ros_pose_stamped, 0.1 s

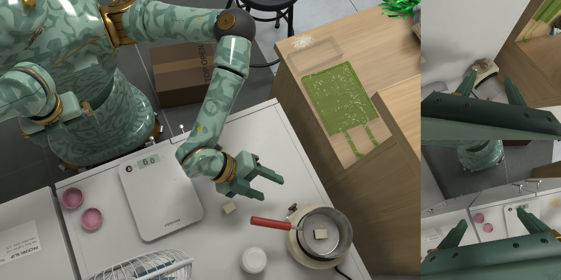R 411 28 205, 0 0 -100, 0 100 0, 110. L 683 406 100, 51 67 -54, -17 69 71, 60. Camera 798 202 997, -30 13 -95, 39 92 1
right_pose: {position: {x: 0.4109, y: 0.0279, z: 0.2049}, orientation: {x: 0.000, y: -1.000, z: 0.000, w: 0.000}}
right_gripper: {position: 0.1100}
left_pose: {position: {x: 0.6826, y: 0.4064, z: 0.0996}, orientation: {x: 0.029, y: 0.877, z: 0.393, w: 0.275}}
left_gripper: {position: 0.0603}

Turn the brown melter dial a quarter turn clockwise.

right_pose: {position: {x: 0.4110, y: 0.0282, z: 0.2048}, orientation: {x: 0.000, y: -1.000, z: 0.000, w: 0.000}}
left_pose: {position: {x: 0.6775, y: 0.4045, z: 0.1060}, orientation: {x: 0.027, y: 0.877, z: 0.394, w: 0.272}}
